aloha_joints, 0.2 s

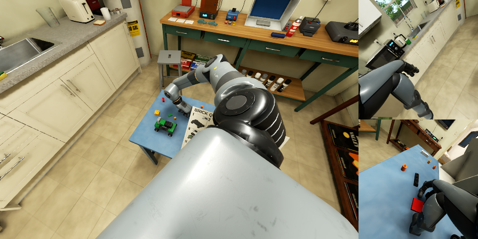R joints 51 60 -95 55 -84 81 -13, 408 -449 -1, 0 0 -100, -95 -30 0, 26, tips 17 17 108, 27 76 109, 6 44 75, -13 40 67. L joints -6 54 39 128 65 -98 11, 433 471 413, 1 0 -100, -100 0 -1, 96, tips 17 13 122, 29 -106 123, 6 -107 125, -18 -107 121. Torso joints 737. Base. Head -46 58. Camera 98 -50 718, 37 -39 -85, -72 -69 0
[-0.097, 0.950, 0.675, 2.238, 1.138, -1.706, 0.200, 1.00, 0.017, 0.013, 0.122, 0.029, -0.106, 0.123, 0.006, -0.107, 0.125, -0.018, -0.107, 0.121, 0.882, 1.050, -1.659, 0.962, -1.474, 1.408, -0.219, 0.28, 0.017, 0.017, 0.108, 0.027, 0.076, 0.109, 0.006, 0.044, 0.075, -0.013, 0.040, 0.067, 0.737, 0.000, 0.000, 0.000, -0.810, 1.007]

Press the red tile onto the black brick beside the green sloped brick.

[-0.097, 0.950, 0.676, 2.238, 1.138, -1.707, 0.200, 1.00, 0.017, 0.013, 0.122, 0.029, -0.106, 0.123, 0.006, -0.107, 0.125, -0.018, -0.107, 0.121, 0.882, 1.051, -1.658, 0.962, -1.474, 1.407, -0.219, 0.23, 0.017, 0.022, 0.108, 0.027, 0.071, 0.109, 0.006, 0.044, 0.075, -0.013, 0.041, 0.067, 0.737, 0.000, 0.000, 0.000, -0.810, 1.007]
